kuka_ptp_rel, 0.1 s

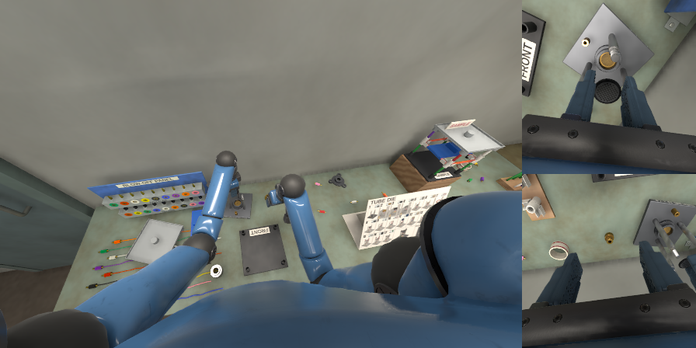R joints -12 -3 132 0 -112 7, 424 -146 243, 28 6 -96, -8 100 3, 73. L joints -21 26 80 -2 -108 -54, 552 43 172, -1 4 -100, 96 26 0, 34. Torso joints 785. Base. Camera 102 -14 902, 58 -11 -81, -19 -98 0

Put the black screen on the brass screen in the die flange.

L: PTP_REL {A1 -0.02, A2 -0.25, A3 -2.75, A4 0.01, A5 3.00, A6 0.12}
L: GRIP(23.4)
